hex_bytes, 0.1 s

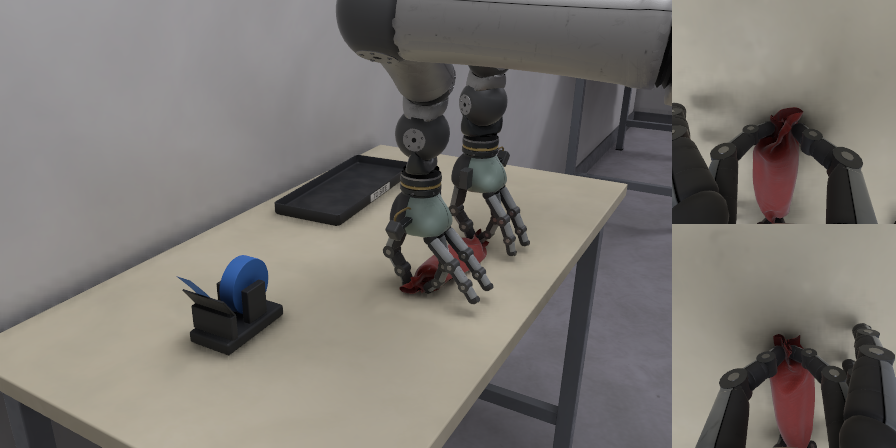R 235 487 1102, 0 100 1, 81 0 -59, 0, tips 0 -7 145, 23 82 144, 0 10 148, -23 78 145. L 118 493 939, 0 100 1, -81 0 58, 19, tips 0 18 144, 23 -102 129, 0 -18 146, -23 -103 129. Base. Camera 510, -1 39 92, 100 2 0

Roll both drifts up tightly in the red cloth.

800800800800800800FFF80080080080080080080080080080080080080080E800800800800E7F8007F3800800800800800816800800800800800800800
